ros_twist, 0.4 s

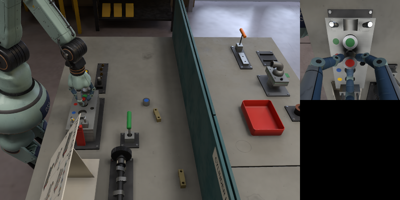R 287 -150 120, 0 0 -100, 86 -51 1, 29, tips 0 -24 146, 20 11 146, -18 10 146. Base. Camera 499 -1082 977, 6 73 -68, 100 -6 3

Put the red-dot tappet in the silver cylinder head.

twist: {linear: {x: 0.003, y: 0.003, z: -0.019}, angular: {x: 0.02, y: 0.01, z: 0.00}}
gripper: {position: 0.015}
thumb: {thumb_x: 0.000, thumb_y: 0.000, thumb_z: 0.000}
index: {index_x: 0.000, index_y: 0.000, index_z: 0.000}
middle: {middle_x: 0.000, middle_y: 0.000, middle_z: 0.000}
cmd_vel: {linear: {x: 0.000, y: 0.000}, angular: {z: 0.000}}
